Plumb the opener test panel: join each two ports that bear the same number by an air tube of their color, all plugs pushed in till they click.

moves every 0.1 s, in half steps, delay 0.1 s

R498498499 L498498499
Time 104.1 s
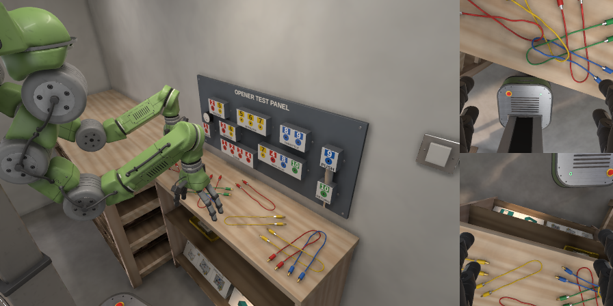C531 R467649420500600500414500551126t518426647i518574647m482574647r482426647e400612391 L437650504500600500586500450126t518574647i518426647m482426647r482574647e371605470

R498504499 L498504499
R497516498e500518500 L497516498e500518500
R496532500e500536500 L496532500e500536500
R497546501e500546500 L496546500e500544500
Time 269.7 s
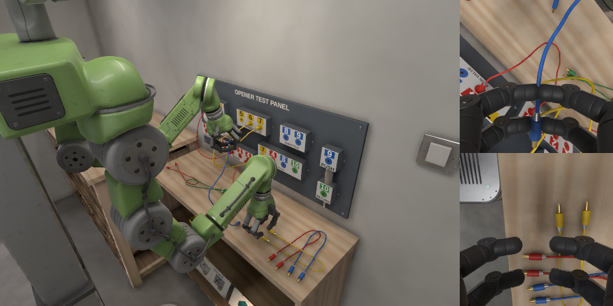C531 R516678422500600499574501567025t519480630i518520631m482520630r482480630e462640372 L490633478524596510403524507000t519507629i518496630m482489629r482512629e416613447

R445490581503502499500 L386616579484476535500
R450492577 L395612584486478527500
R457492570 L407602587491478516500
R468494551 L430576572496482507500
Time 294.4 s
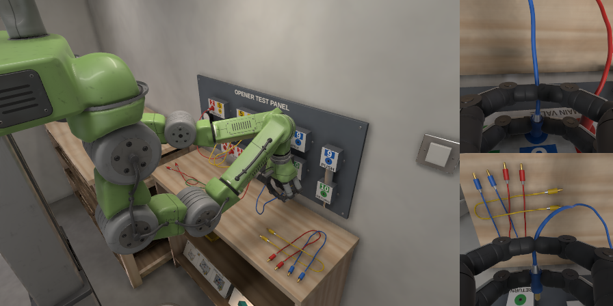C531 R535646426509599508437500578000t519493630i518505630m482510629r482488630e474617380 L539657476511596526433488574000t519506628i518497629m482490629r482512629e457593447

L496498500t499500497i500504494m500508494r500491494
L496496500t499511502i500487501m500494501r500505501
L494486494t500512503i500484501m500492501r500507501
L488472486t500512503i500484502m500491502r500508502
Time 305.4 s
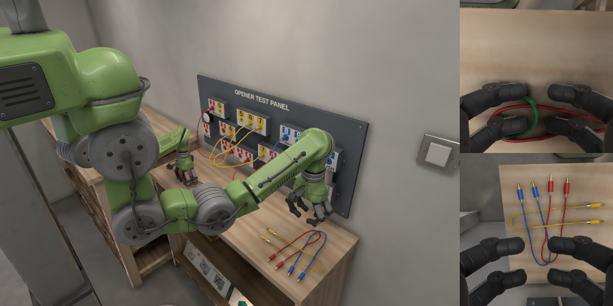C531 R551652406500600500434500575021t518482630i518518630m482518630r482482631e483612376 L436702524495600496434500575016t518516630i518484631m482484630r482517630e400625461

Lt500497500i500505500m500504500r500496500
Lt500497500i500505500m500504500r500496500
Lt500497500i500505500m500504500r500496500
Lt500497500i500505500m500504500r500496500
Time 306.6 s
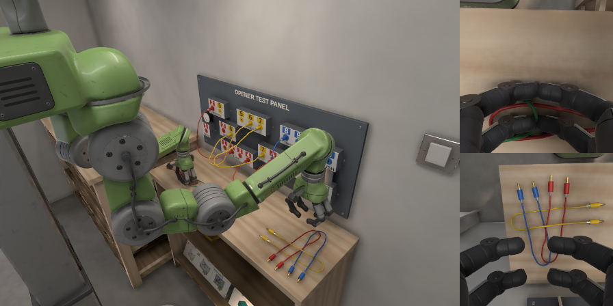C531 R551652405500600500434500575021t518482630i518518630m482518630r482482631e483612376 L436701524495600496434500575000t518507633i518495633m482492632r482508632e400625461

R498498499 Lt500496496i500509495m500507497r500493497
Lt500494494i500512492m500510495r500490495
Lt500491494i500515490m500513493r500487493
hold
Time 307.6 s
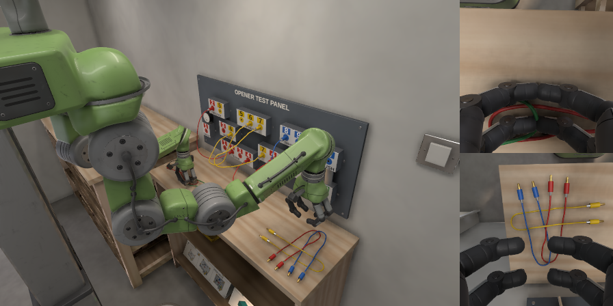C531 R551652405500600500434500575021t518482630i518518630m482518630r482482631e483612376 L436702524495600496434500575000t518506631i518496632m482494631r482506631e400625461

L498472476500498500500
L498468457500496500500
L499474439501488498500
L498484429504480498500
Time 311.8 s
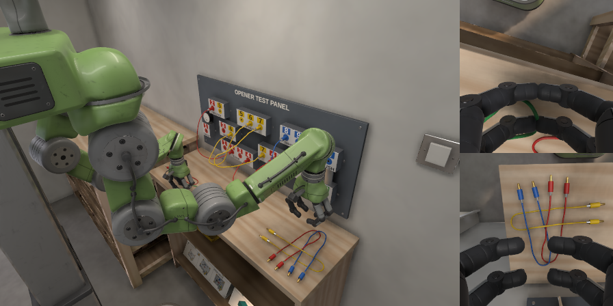C531 R551652405500600500434500575021t518482630i518518630m482518630r482482631e483612376 L436694500500600500416500555000t519506631i518496632m482494631r482506630e388627440

L511482446500476500500
L518478422500466500500
L529476408500462500500
L539478402498462499500
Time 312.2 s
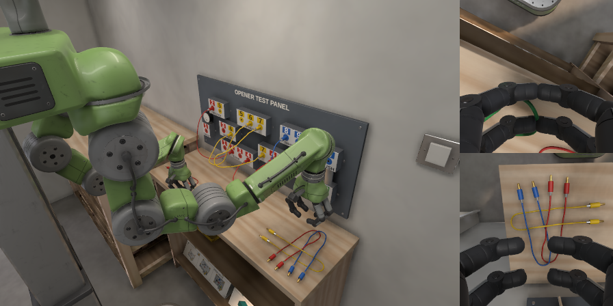C531 R551652405500600500434500575021t518482630i518518630m482518630r482482631e483612376 L440690487500600501407500536000t519506631i518496632m482494631r482506630e384627435

L550484404498460499500
L558488406497460501500
L568492412498460499500
L574498418498460499500
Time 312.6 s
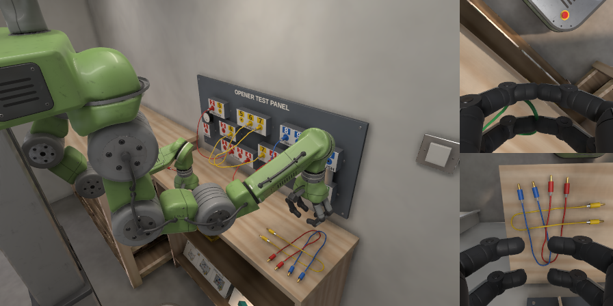C531 R551652405500600500434500575021t518482630i518518630m482518630r482482631e484612376 L451687466499600501400499508000t519506631i518496632m482494631r482506630e381628434

L581504422497460498500
L585506427497464498500
L589510432498472499500
L589512436498482499500
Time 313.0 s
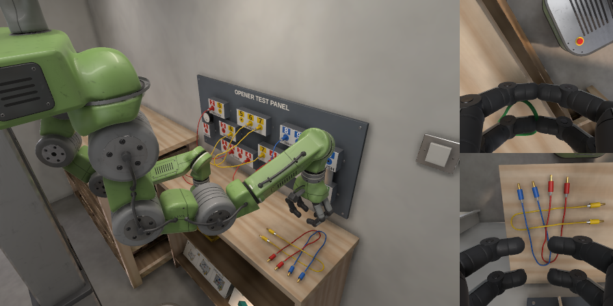C531 R551652405500600500434500575021t518482630i518518630m482518630r482482631e483612376 L469688450499600501402499480000t519506631i518496632m482494631r482506630e391630437

L590514442499490497500
L590518446
L584518452
L575516459
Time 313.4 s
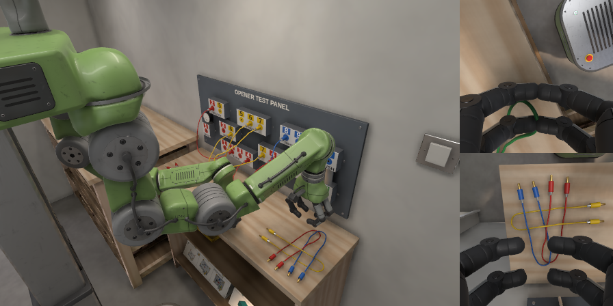C531 R551652405500600500434500575021t518482630i518518630m482518630r482482631e483612376 L488692437499600501404499473000t519506631i518496632m482494631r482506630e409630436

L555510470
L533506483
L516502493
hold
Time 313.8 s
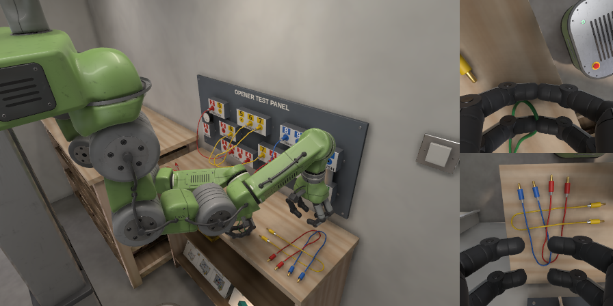C531 R551652405500600500434500575021t518482630i518518630m482518630r482482631e483612376 L499694432499600501404499473000t519506631i518496632m482494631r482506630e422627434

L499498502498500499500
L497498501
hold
hold
hold
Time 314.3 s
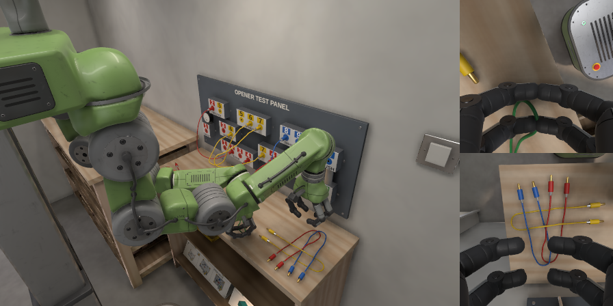C531 R551652405500600500434500575021t518482630i518518630m482518630r482482631e483612376 L499694432500600500404500473000t519506631i518496632m482494631r482506630e422626434

hold
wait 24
B500497500
B500489500
B500477500
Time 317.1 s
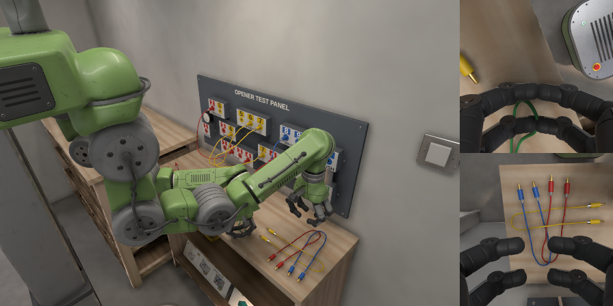C531 R551652405500600500434500575021t518482630i518518630m482518630r482482631e484612375 L500694432500600500404500473000t519506631i518496632m482494631r482506630e423626434

B500465500
B500456500
B500450500
B500448500
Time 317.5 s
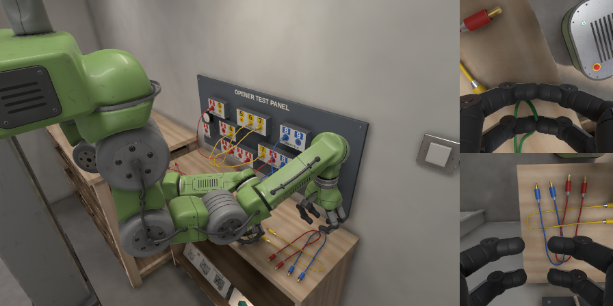C531 R559651395500600500434500575021t518482630i518518630m482518630r482482631e493612365 L508694422500600500404500473000t519506631i518496632m482494631r482506630e432626423

B500451500
B500456500
B501463500
B501474501
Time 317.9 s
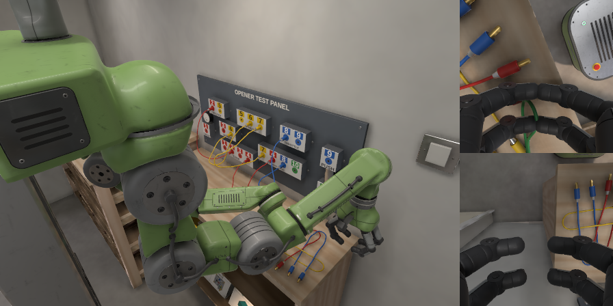C531 R575652378500600501434499575021t518482630i518518630m482518630r482482631e507612349 L523694404499600500404499473000t519506631i518496632m482494631r482506630e446626407

B500486500
hold
hold
hold
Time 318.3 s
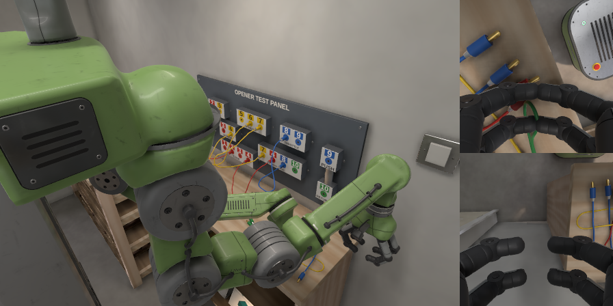C531 R580652373500600501434499575021t518482630i518518630m482518630r482482631e511612343 L528694399499600500404499473000t519506631i518496632m482494631r482506630e450627402

hold
hold
hold
hold
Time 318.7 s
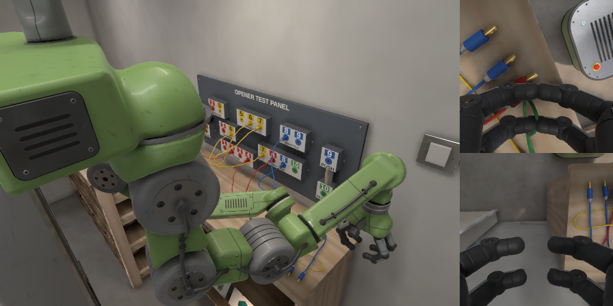C531 R579652374500600500434500575021t518482630i518518630m482518630r482482631e511612344 L527694400500600500404500473000t519506631i518496632m482494631r482506630e451626402

hold
hold
hold
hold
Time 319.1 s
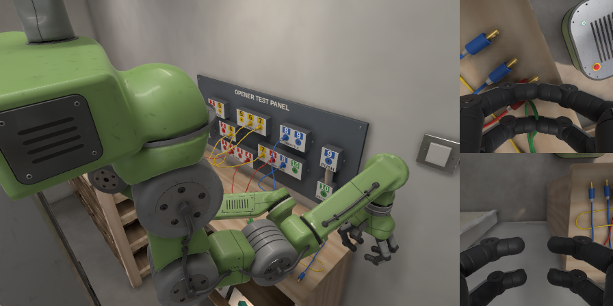C531 R579652373500600500434500575021t518482630i518518630m482518630r482482631e511612343 L528694399500600500404500473000t519506631i518496632m482494631r482506630e451626402

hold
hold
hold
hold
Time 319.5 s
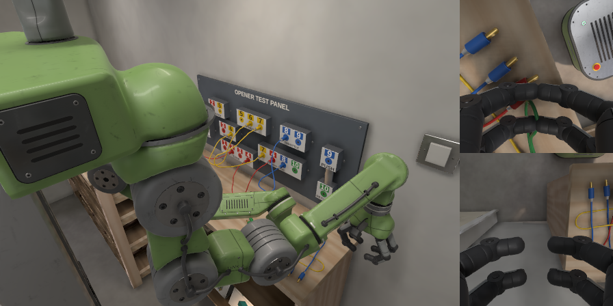C531 R579652373500600500434500575021t518482630i518518630m482518630r482482631e512612344 L528694399500600500404500473000t519506631i518496632m482494631r482506630e451626402

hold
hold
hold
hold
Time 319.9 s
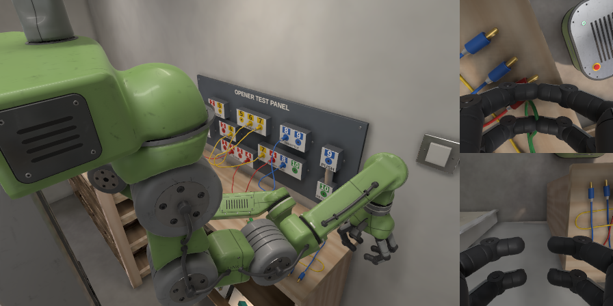C531 R579652373500600500434500575021t518482630i518518630m482518630r482482631e512612344 L528694399500600500404500473000t519506631i518496632m482494631r482506630e451626402

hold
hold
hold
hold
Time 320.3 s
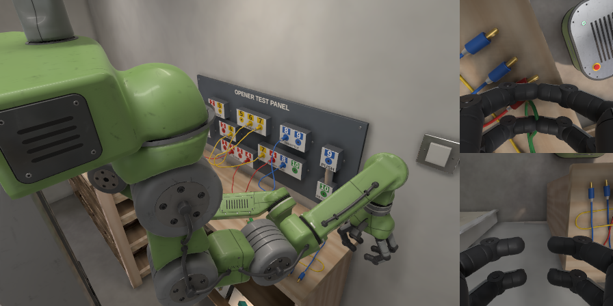C531 R579652373500600500434500575021t518482630i518518630m482518630r482482631e512612344 L528694399500600500404500473000t519506631i518496632m482494631r482506630e451626402

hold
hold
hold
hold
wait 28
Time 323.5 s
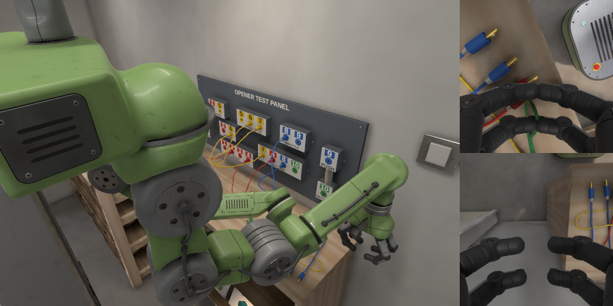C531 R579652373500600500434500575021t518482630i518518630m482518630r482482631e512612344 L528694399500600500404500473000t519506631i518496632m482494631r482506630e451626402

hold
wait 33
L497506501
L497512501
L497516501
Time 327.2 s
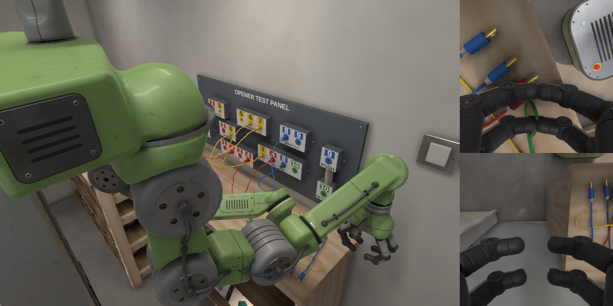C531 R579652373500600500434500575021t518482630i518518630m482518630r482482631e512612344 L528695400500600500404500473000t519506631i518496632m482494631r482506630e451626402

L497514501
L497508501
L497502501
hold
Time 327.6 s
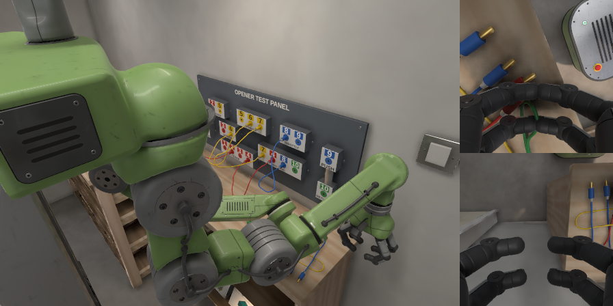C531 R579652373500600500434500575021t518482630i518518630m482518630r482482631e512612344 L528698400500600500404500473000t519506631i518496632m482494631r482506630e451627402

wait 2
Rt500495500i500504500m500504500r500495500 Lt500493495i500513492m500510494r500490494
Rt500490500i500510500m500510500r500490500 Lt500499497i500504495m500503497r500497497
Rt500486502i500515503m500515503r500485503 Lt500509500i500491497m500492499r500508499
Rt500486507i500518510m500518510r500482510 Lt500513500i500484499m500486500r500514500
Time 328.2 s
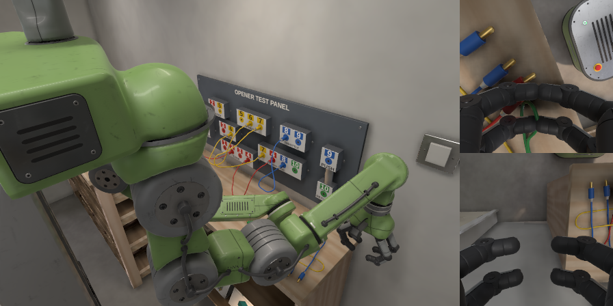C531 R579652373500600500434500575033t518475631i518524630m482524631r482476631e512612344 L528698400500600500404500473000t518507631i518496631m482494631r482506630e451627402

Rt500484514i500518515m500518515r500482515 Lt500512501m500486500r500514500
Rt500485513i500516512m500516512r500484512 Lt500507500i500490501
Ri500509507 Lm500496500r500504500
hold
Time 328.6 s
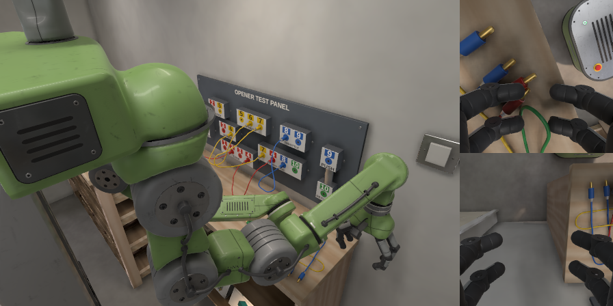C531 R579652373500600500434500575074t518456645i518546645m482546645r482454645e512612344 L528698400500600500404500473023t518520631i518481631m482480630r482521630e451627402

hold
Rt500498500
hold
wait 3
R495500501 L497494501
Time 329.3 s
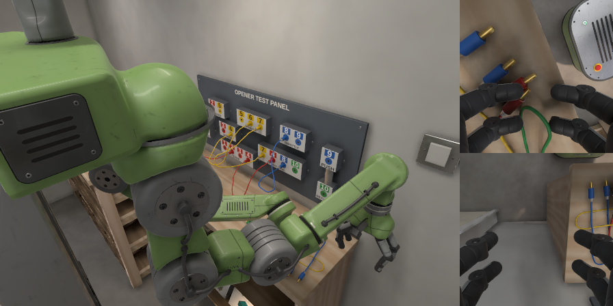C531 R579652373500600500434500575080t518452646i518548647m482548646r482452646e512612344 L528698400500600500404500473024t518520631i518480631m482479630r482521630e451627402

R484506507 L496482502
R468514516500498500500 L489466507
R446526529500490500500 L472444523
R427538541500478500500 L452436542
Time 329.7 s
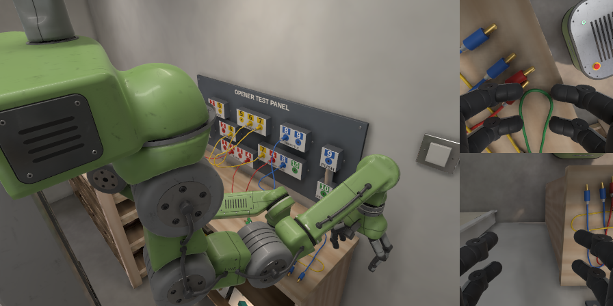C531 R575654376500600500433500574080t518452646i518548647m482548646r482452646e509614343 L526693401500600500404500474024t518520631i518480631m482479630r482521630e450627402

R417544551500464500500 L431446562500502500500
R413546558500454500500 L418464577500502500500
R413546560500450500500 L413480585
R416544564500448500500 L411488587
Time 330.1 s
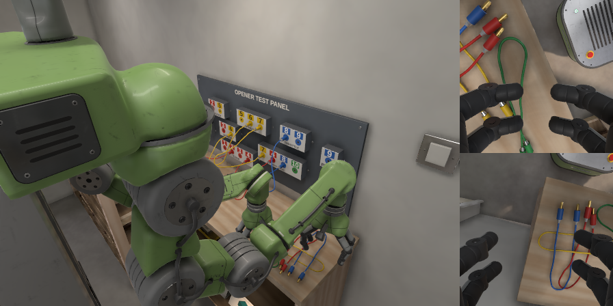C531 R557664387500600500415500552080t518452646i518548647m482548646r482452646e498621343 L511682415501600500403501474024t518520631i518480631m482479630r482521630e437628405

R417542565502448501500 L413492588501502503500
R418540568502448501500 L417494590
R421538572502448501500 L417496590
R421536574502448501500 L416498592
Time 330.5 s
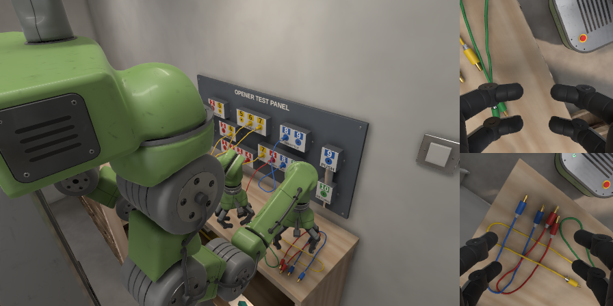C531 R539673402500600500401500515080t518452646i518548647m482548646r482452646e491625344 L493681434501600499403501475024t518520631i518480631m482479630r482521630e423629407

R424534578502448501500 L417498593502502501500
R424532581503448499500 L417500593
R426532582503448499500 L418500591
R429530581502450501500 L421500590
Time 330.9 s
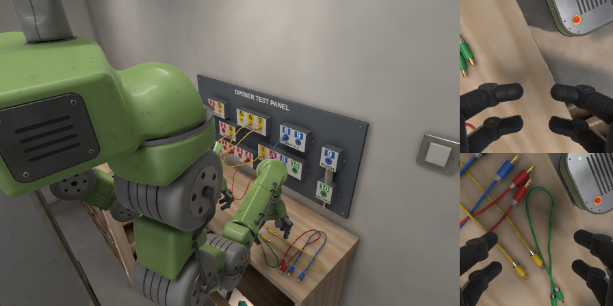C531 R523681419501600500403500476080t518452646i518548647m482548646r482452646e488627350 L476680454501600499403501476024t518520631i518480631m482479630r482521630e416629406

R434524580502454501500 L424500585
R445520570502462501500 L436498574503502502500
R460514548502478501500 L453498551
R478506526502492501500 L474498529
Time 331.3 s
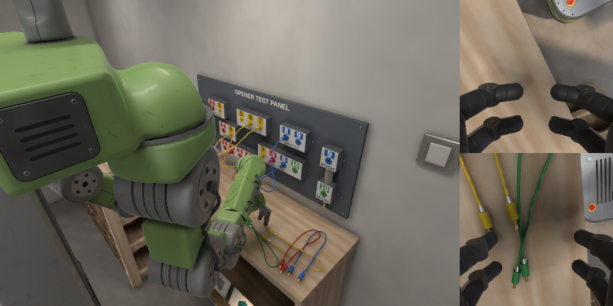C531 R510687434500600499414500448080t518452646i518548647m482548646r482452646e487626361 L462680469501600499403501477024t518520631i518480631m482479630r482521630e416628408

R492500509 L488498512
Re501490498 Le502488504
hold
L499500497500500500500
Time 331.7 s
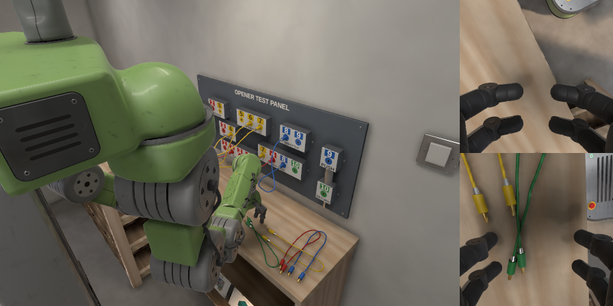C531 R507688438500600500416500445080t518452646i518548647m482548646r482452646e487625363 L459680474500600500403500477024t518520631i518480631m482479630r482521630e417627410

L499500497
hold
hold
L500498496
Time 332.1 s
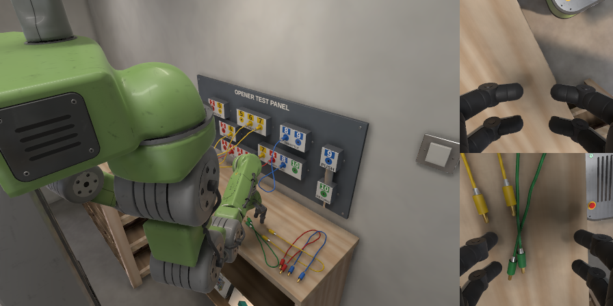C531 R507688438500600500416500445080t518452646i518548647m482548646r482452646e487624363 L459680474500600500403500477024t518520631i518480631m482479630r482521630e417626410

R500498496 L501498494
hold
hold
hold
R495498504501498503500
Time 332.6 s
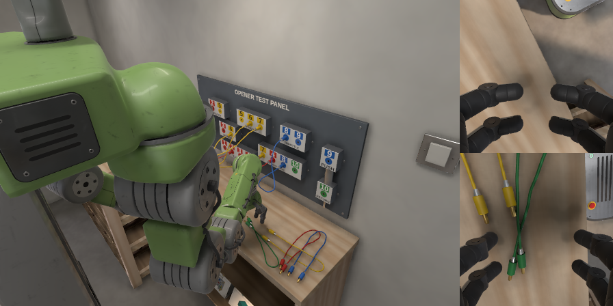C531 R508688437500600500416500445080t518452646i518548647m482548646r482452646e487624363 L459680473500600500403500477024t518520631i518480631m482479630r482521630e417626409

R489498510501498505500
R480498518501498510500
R470500527501498514500
R465502535503498515500
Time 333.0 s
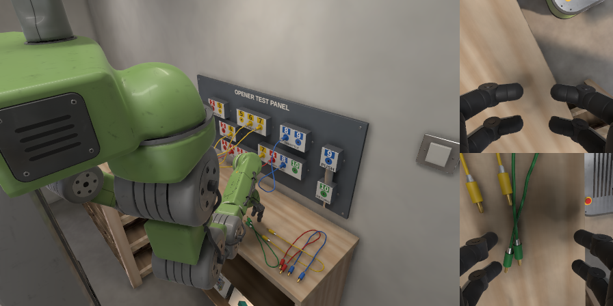C531 R504688441494600500417495444080t518452646i518548647m482548646r482452646e487624365 L459680473500600500403500477024t518520631i518480631m482479630r482521630e417626409

R463504539503498515500
R462508538502498513500
R464512534501498510500
R469522528
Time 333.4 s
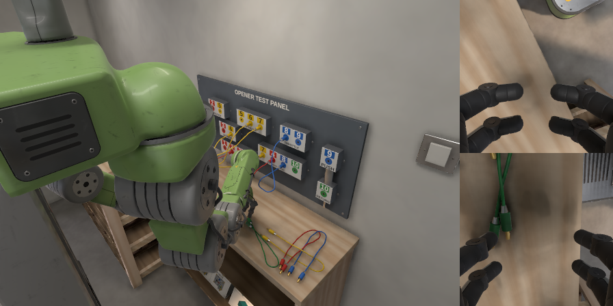C531 R496689449484599501419487443080t518452646i518548647m482548646r482452646e488621373 L459680473500600500403500477024t518520631i518480631m482479630r482521630e417626409

R476526521
R487524511
R496516502
R503508490
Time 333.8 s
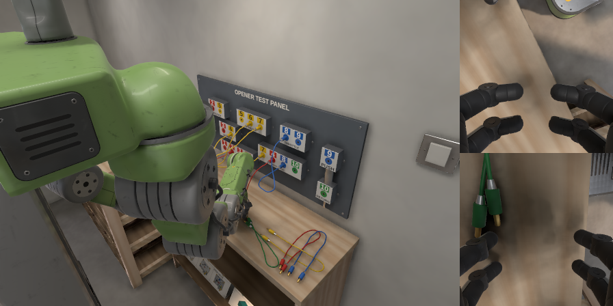C531 R492695454483599501419486442080t518452646i518548647m482548646r482452646e487619379 L459680473500600500403500477024t518520631i518480631m482479630r482521630e417626409

R507502481
R505498475
R504498474
R500498472
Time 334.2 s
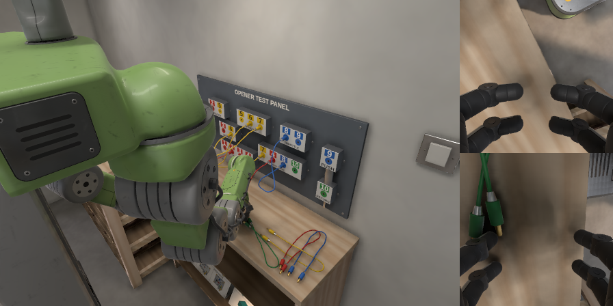C531 R493695450483599501419487442080t518452646i518548647m482548646r482452646e487621376 L459680473500600500403500477024t518520631i518480631m482479630r482521630e417626409

R497498473
R496500472
R493500473 L499498497
R490500473
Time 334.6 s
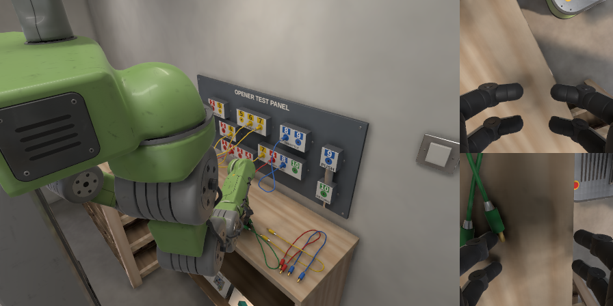C531 R492695445483599501419487442080t518452646i518548647m482548646r482452646e486624370 L459680473500600500403500477024t518520631i518480631m482479630r482521630e417626409

R490498478
R490500482
R490498485
R494498490
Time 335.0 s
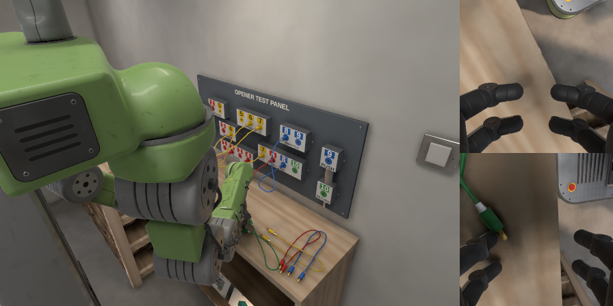C531 R490695441483599501419487442080t518452646i518548647m482548646r482452646e485626365 L459680473500600500403500477024t518520631i518480631m482479630r482521630e417626409

hold
R499500497
hold
hold
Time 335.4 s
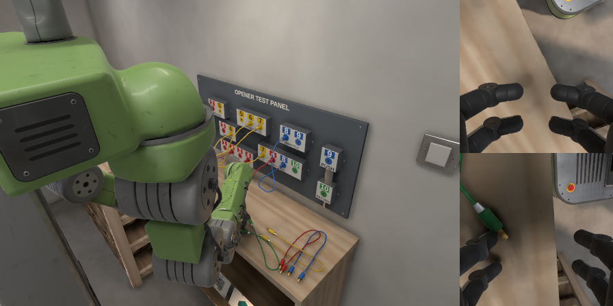C531 R490695440483599501419487442080t518452646i518548647m482548646r482452646e485627364 L459680473500600500403500477024t518520631i518480631m482479630r482521630e417626409

hold
hold
R499500497
hold
hold
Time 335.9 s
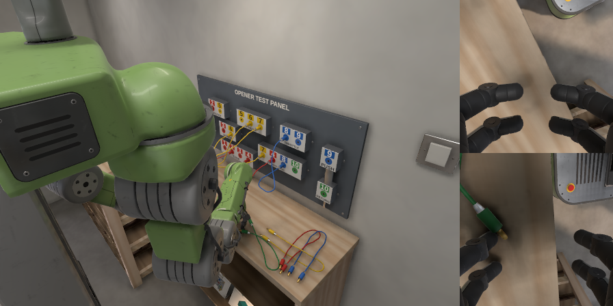C531 R490695440483599501419487442080t518452646i518548647m482548646r482452646e485627364 L459680473500600500403500477024t518520631i518480631m482479630r482521630e417626409

hold
R500494496t500506498i500494497m500494497r500506497
R502488497t500510492i500489490m500488490r500512490
R506486497500498500500t500512489i500487487m500487487r500513487
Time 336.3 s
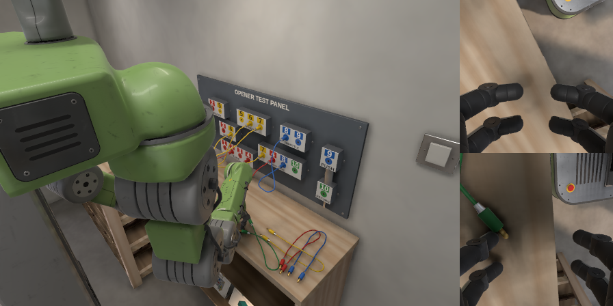C531 R490695440483599501419487442073t518455645i518544645m482545645r482455645e485627364 L459680473500600500403500477024t518520631i518480631m482479630r482521630e417626409

R512486495499496497500t500512486i500488487m500487487r500512487
R520484493499492495500t500510491i500489492m500489493r500511493
R527484490499488495500i500490496m500489497r500511497
R534488490498480492500i500490499m500490499r500510499
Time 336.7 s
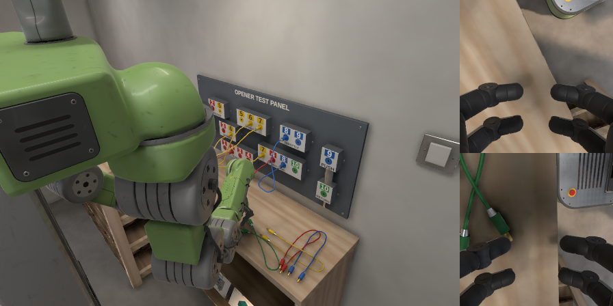C531 R493692439485599500422488439043t518470631i518529631m482528631r482471631e485626364 L459680473500600500403500477024t518520631i518480631m482479630r482521630e417626409

R538492490498474487500t500503500i500495500m500494500r500506500
R541494489498470483500t500505500i500495500m500495500r500505500
R539496488498468483500t500508500i500496500m500497500
R538500490500468484500t500505500
